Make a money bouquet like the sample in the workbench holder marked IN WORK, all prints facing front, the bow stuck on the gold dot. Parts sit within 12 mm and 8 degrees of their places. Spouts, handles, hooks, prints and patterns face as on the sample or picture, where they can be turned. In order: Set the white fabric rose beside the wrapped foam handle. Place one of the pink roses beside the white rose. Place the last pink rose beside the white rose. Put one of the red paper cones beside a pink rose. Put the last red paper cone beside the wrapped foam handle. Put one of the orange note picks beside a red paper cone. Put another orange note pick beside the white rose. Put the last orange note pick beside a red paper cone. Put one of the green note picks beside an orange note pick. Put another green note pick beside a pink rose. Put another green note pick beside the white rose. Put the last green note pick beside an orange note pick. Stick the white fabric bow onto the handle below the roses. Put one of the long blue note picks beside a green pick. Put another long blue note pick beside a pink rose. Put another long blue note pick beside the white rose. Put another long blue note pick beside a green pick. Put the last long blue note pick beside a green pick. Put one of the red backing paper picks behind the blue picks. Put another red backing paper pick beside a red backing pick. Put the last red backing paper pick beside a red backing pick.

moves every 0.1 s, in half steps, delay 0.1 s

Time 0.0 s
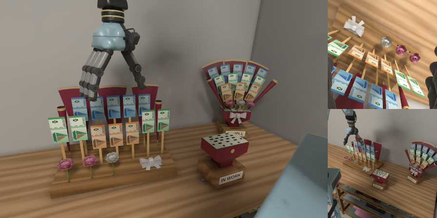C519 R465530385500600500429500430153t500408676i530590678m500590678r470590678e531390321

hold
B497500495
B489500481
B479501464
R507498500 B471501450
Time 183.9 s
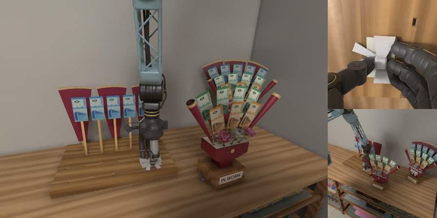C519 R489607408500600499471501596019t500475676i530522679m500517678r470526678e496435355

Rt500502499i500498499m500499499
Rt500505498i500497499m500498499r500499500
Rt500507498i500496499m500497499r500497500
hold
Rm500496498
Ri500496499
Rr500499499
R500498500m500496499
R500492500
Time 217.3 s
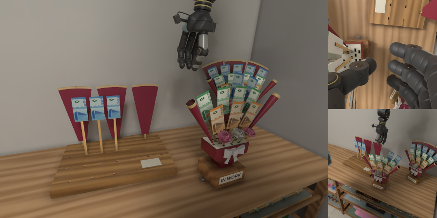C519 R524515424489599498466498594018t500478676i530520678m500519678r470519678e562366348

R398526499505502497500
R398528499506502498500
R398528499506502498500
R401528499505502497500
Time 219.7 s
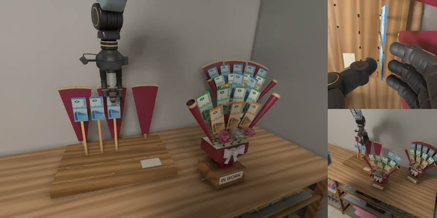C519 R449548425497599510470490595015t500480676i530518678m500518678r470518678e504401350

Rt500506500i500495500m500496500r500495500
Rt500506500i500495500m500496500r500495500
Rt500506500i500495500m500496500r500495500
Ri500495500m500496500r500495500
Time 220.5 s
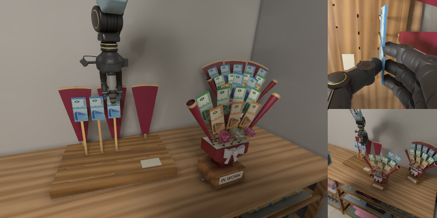C519 R449549425497599510470489595000t500488677i530509679m500511678r470510679e504401350

R501450502t500516492i500493497m500493497
R500470500500500500500
Rt500514493
R500500500t500512494i500494497r500495498
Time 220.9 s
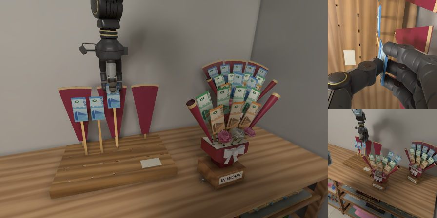C519 R449538426496599510470489595000t500491675i530509678m500511677r470508677e505395348

R500500500t500509496i500495498m500495498r500496499
R502498499
R513486498
R530474498500498500500
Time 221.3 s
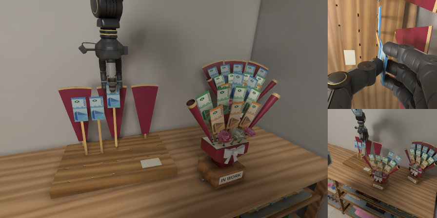C519 R449538426496599510470489595000t500491675i530509678m500511678r470509678e506395348

R561464496497496500500
R584460494496496498500
R596460493494496499500t500510495m500494498r500495498
R599464493494494499500t500512495i500494498r500494498
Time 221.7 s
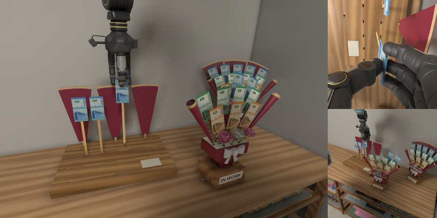C519 R461531425497600509468490594000t500491675i530509678m500511678r470509678e513386347

R601466494494494499500t500513494i500493497m500493497r500493497
R602468491494496499500t500514493m500492497
R602468491495496496500
R600470492495494496500t500512495i500494498m500493498r500495498
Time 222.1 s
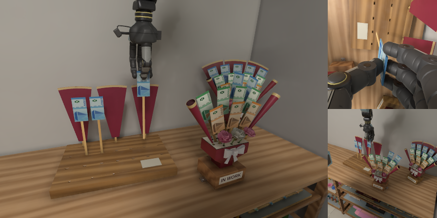C519 R483524423497600506464493593000t500491675i530509678m500511677r470508678e528375347

R600470492493494497500t500510495i500495498m500494498r500496498
R603472493494496499500t500511495i500494498r500495498
R603472493496496498500t500510495r500496498e570470492
R602472491496494498500t500509496i500495498e567472491
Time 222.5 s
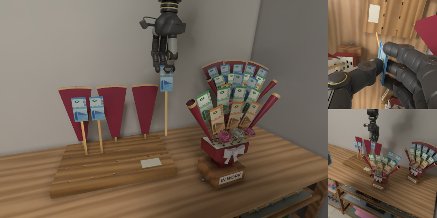C519 R505517421498600503461497592000t500491676i530509678m500511678r470508678e542367345

R600472492493494497500
R602474491493496497500
R602478491494496499500t500511495i500494497r500495498
R602480491494496499500t500509496i500495498r500496499
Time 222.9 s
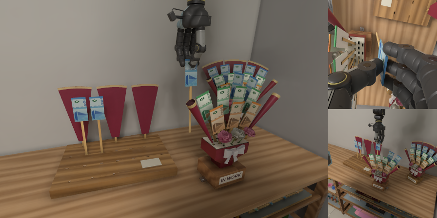C519 R528511420499600499457500590000t500491676i530509678m500511678r470509678e556361342

R595486491496496498500t500510496
R580494492496496498500t500509496
R557502494496496498500r500495498
R536510496
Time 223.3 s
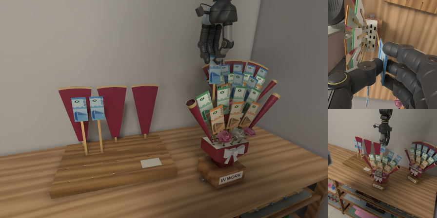C519 R548508418500600496454503589000t500491676i530509678m500511678r470509678e567358340

R518510497
hold
hold
hold
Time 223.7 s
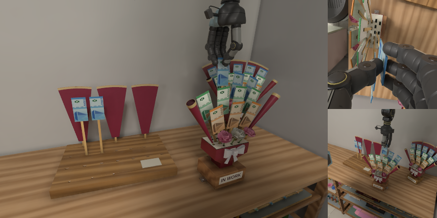C519 R553510417500600495453504588000t500491676i530509678m500511678r470509678e570358340

hold
R500500500
R502502496
R505504494
R508506494
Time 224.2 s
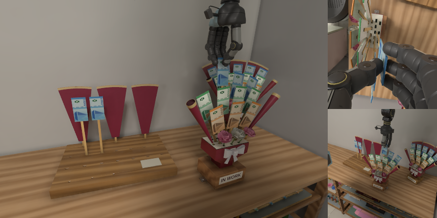C519 R553510417501600495453504588000t500491676i530509678m500511678r470509678e569358340

R507508495
R503510498
R499510498
R499510498
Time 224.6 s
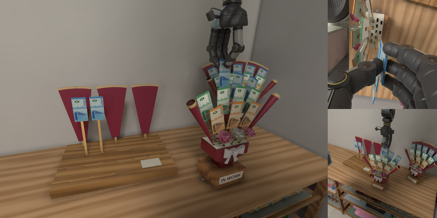C519 R555512416501600496453504588000t500491676i530509678m500511678r470509678e570359341

R498510497
R498512497500502497500
R498514497t500510495i500494498m500493497
R496514498t500512495r500494498
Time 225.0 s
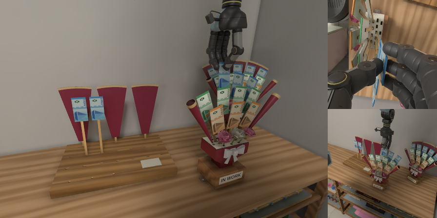C519 R554514416501600496454504589000t500491676i530509678m500511678r470509678e569359342

R498516497t500513494i500493497m500492497
R500518497500502500500
R500516497r500494497
R500516497
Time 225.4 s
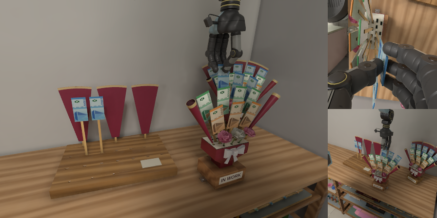C519 R554515415502600496454504589000t500491675i530509678m500511677r470508678e568360343

R502516496
R502516496
R500516497
R500516497
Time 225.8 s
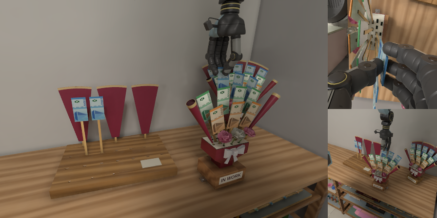C519 R554518415502600496455504589000t500491675i530509678m500511677r470508677e568361344

R500516497
R500516497
R500516497
R500516497
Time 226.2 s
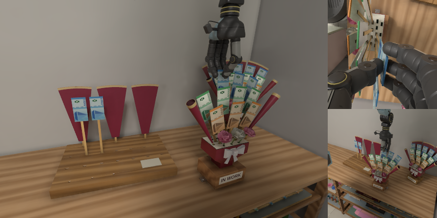C519 R554520415502600496455504589000t500491675i530509678m500511677r470508677e568362345

R502514499
hold
hold
Ri500493497m500491496r500494498
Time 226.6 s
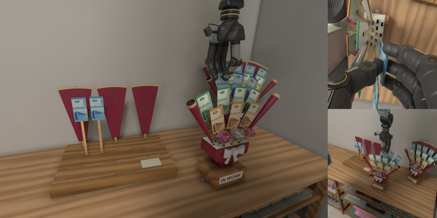C519 R554522414502600496455504589000t500491675i530509678m500511677r470508677e568363346

Rt500511495m500492497r500495498
R500502500t500505498i500497499m500496499r500498499
R500500500t500499500i500501500m500500501r500500499
Rm500501500r500501500
Ri500501500
Rt500499500m500501499r500501500
R498500501t500500499r500500499
R498492501t500497500i500503500m500504500r500504500
R498480501t500490500i500508500m500507501r500507501
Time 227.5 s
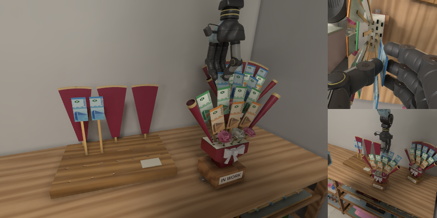C519 R554522414502600496455505589001t500489676i530511678m500513677r470510677e568363346

R495458503t500489500i500509500m500508500r500509501
R488436504t500492500i500506500m500505500
R456438504503502500500m500501500r500503500
R421458503503504500500
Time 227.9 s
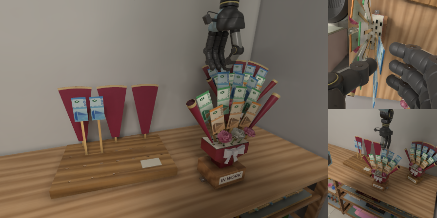C519 R552512415502600496455504589019t500479676i530519678m500521678r470519678e567359341

R397484505503504500500m500499500
R389504506504504502500m500499500
R392514504504504502500
R394518502504504502500e448520513
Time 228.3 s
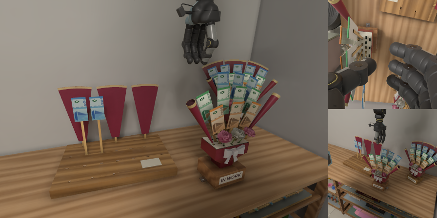C519 R529509416501600499458501591019t500478676i530519678m500520678r470519678e557357339

R392522504504504502500e448524513
R392528504504504502500
R393528505504504502500
R394530502504504502500
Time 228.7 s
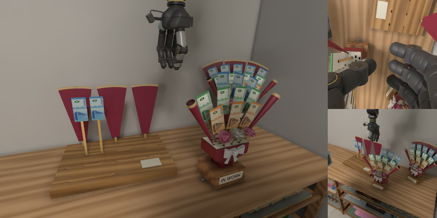C519 R506514417500600501461499592018t500478676i530519678m500520678r470519678e544363342

R395530501504504502500
R394532502505504504500
R395532504505504504500
R395532504506504501500
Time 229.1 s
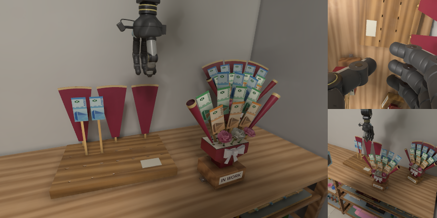C519 R485520417498600504464496593018t500478676i530519678m500520678r470519678e530371344

R396532503506504501500
R395534504505504504500
R397534505505504504500
R397536505504504502500
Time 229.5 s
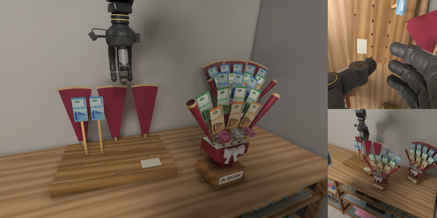C519 R459529418497600507467493594018t500478676i530519678m500520678r470519678e515381345

R404536503504502502500
R414534503504502502500
R435530505504502502500
R458524503504502502500
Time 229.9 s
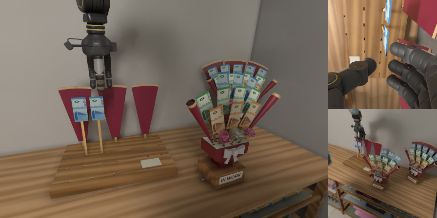C519 R439536419497600509469491595018t500478676i530519678m500520678r470519678e501394344

R480516502
hold
R500500500
hold
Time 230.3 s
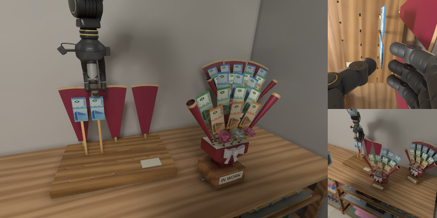C519 R434539419496599510470489595018t500478676i530519678m500520678r470519678e497399344

hold
R501510502
R502524503
R501534504
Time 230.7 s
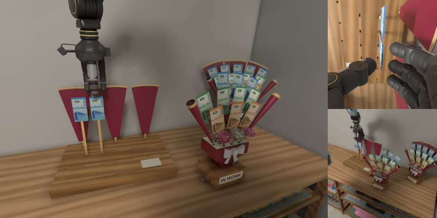C519 R434541419496599510470489595018t500478676i530519678m500520678r470519678e497399344

R498536504
R498534501t500504500i500496500m500496500r500496500
R498530501r500495500
R500516503t500504500i500495500m500495500r500495500
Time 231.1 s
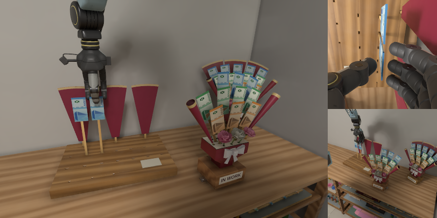C519 R434548420496599510470489595015t500480676i530518678m500518678r470517678e495405346

R500506500502500499500t500504500i500495500m500495500r500495500
R502500499t500504500i500495500m500495500r500495500
Rt500504500i500495500m500495500r500495500
Rt500504500i500495500m500495500r500495500
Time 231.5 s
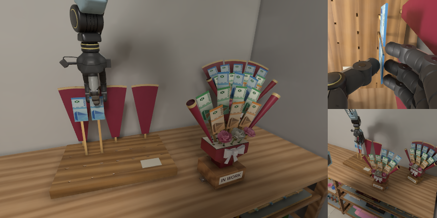C519 R434550420497599511470489595005t500484676i530512678m500512678r470511678e495407346

Rt500504500i500495500m500495500r500496500
R500482503t500504500
R499460506t500503498i500499499m500498499r500498499
R499446506t500509496i500497498m500496498r500496498
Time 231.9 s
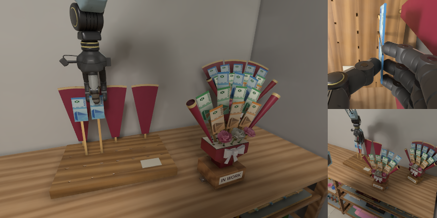C519 R434547421497599511470489595000t500487676i530508678m500509679r470508678e495406346

R500446500t500514493i500494497m500493496r500493497
R500464500r500494497
R500486500t500514494i500493497m500491496r500493497
Rt500513494
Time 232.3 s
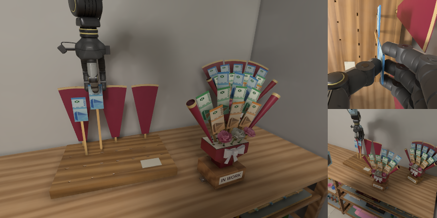C519 R434538421497599511470488595000t500489675i530507678m500509678r470506677e496399344

hold
hold
R509490499
R522478496499500498500
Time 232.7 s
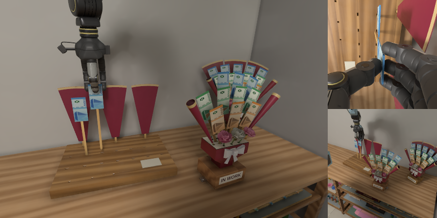C519 R434538421497599511470489595000t500489675i530507677m500509678r470506677e497399344

R548468495498500497500e530460501
R573462492498498494500e543446499
R591462489498496494500e545440495
R595464488498496494500e545440490
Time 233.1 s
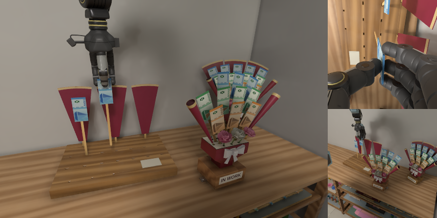C519 R446531420499599510469490594000t500489675i530507677m500509678r470506677e502391343

R597466487497498492500e543446491
R598468489496498491500
R598470489497498492500
R597470487497498492500
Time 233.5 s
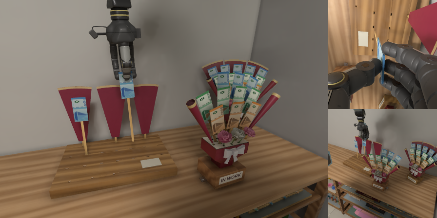C519 R468524417504600509466493594000t500489675i530507677m500509678r470506677e512378341

R596470486497496492500
R597472487497496492500
R598474489497498492500
R599474491496498491500
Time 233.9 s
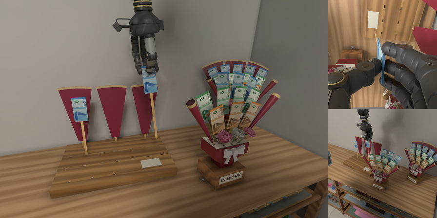C519 R486518415508599508464495593000t500489675i530507677m500509678r470506677e522368338

R598474489496498491500
R597476487499498491500
R598478486499496491500
R598480486497496492500
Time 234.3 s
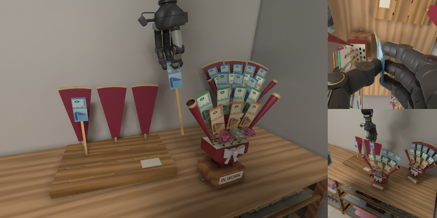C519 R511512412514599507461499592000t500489675i530507677m500509678r470506677e531360335

R591488489497498492500
R582494491498498494500
R563502492498498494500
R541508495
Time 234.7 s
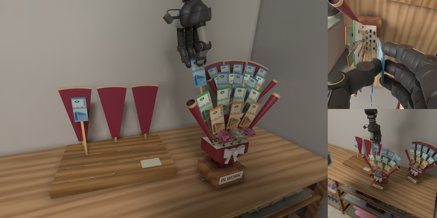C519 R530510410519598506460502591000t500489675i530507677m500509678r470506677e538355332

R520510498
hold
R500500500
hold
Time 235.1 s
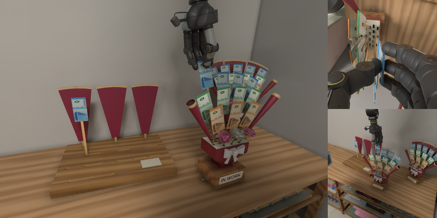C519 R534511409520598505459503591000t500489675i530507677m500509678r470506677e540355333

R500500500
R503502498
R507504495
R509504496
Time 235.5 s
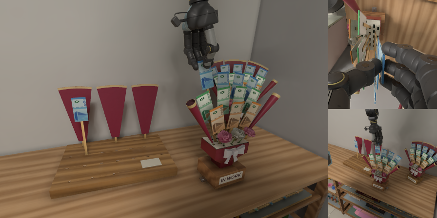C519 R534512409520598505459503591000t500489675i530507677m500509678r470506677e540355333

R508506497
R504508499
R502510499
R502510499
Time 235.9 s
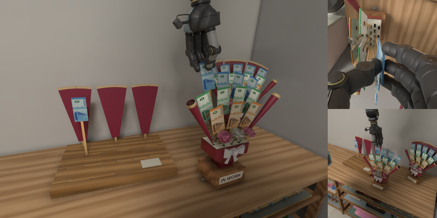C519 R536513408520598505459503591000t500489675i530507677m500509678r470506677e540356333

R500510497
R500510497
R503514498
R503516498500502497500
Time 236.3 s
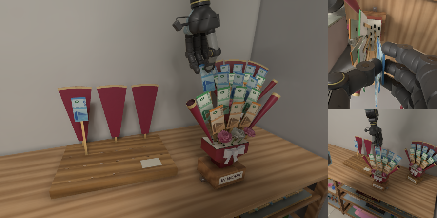C519 R536515408520598506459503591000t500489675i530507677m500509678r470506677e540357334

R503516498
R500516497
R503514498
R504514499
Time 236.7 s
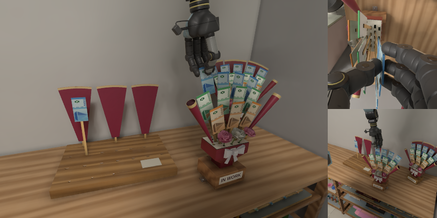C519 R536517408521598506460503592000t500489675i530507677m500509678r470506677e538358335

R503514498
R503514498
R503514498
R504514499
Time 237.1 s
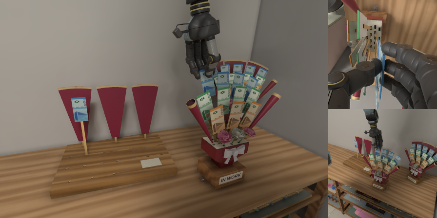C519 R536519408521598506460503592000t500489675i530507677m500509678r470506677e538359336

R504514499
R503514498
R503516498
R503516498
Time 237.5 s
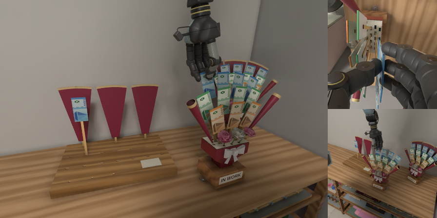C519 R537521407521598506460503592000t500489675i530507677m500509678r470506677e537360337

R504514499
R504514499
Ri500494498m500490496r500494498
hold
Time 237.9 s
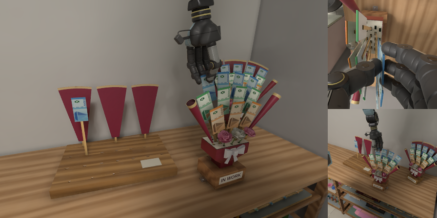C519 R538524407521598506460503592000t500489675i530507677m500509678r470506677e537361338

hold
Rt500508497i500496499m500494498r500496499
R500500500t500501500i500499500m500499500r500499500
Rt500499500i500501500m500501500r500501500
hold
Rt500499499i500501499m500501499r500501499
R500500500t500501500i500499500m500499500r500499500
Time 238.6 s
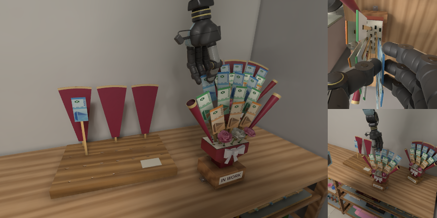C519 R538524407521598506460503592000t500487675i530509678m500510678r470508678e537361338

R497490500t500498500i500502500m500502500r500502500
R494476499t500494500i500507500m500506500r500507500e509486489
R487452499t500489500i500511500m500509500r500512500e514474478
R476436500501500502500t500492500i500509500r500510500
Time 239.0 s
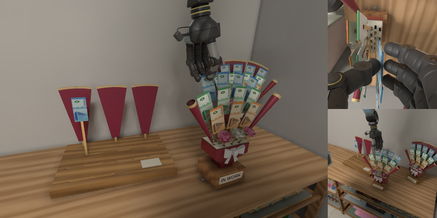C519 R537520407521598505460503592007t500484675i530513677m500514678r470512678e538360337

R444444504501502504500t500496500r500505500
R412464504499502506500
R394488507500502507500
R393504508502504506500
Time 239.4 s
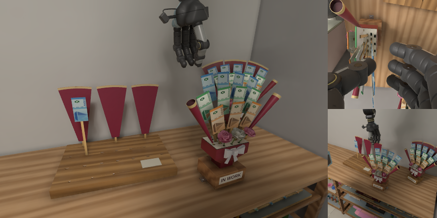C519 R522510408518598506461502592018t500478675i530520678m500519678r470519678e537355332

R394514507502504506500
R396520506502502506500t500500501
R396522506501502509500
R396524506501502509500
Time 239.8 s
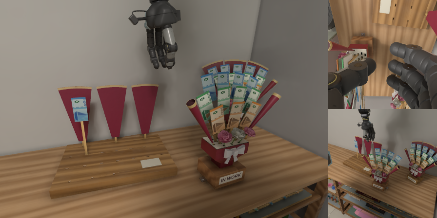C519 R499513409514599506463499593019t500478676i530520678m500520678r470519678e527360333

R397526507503502508500
R395530509503502508500
R395530509503502508500
R399530506503502508500
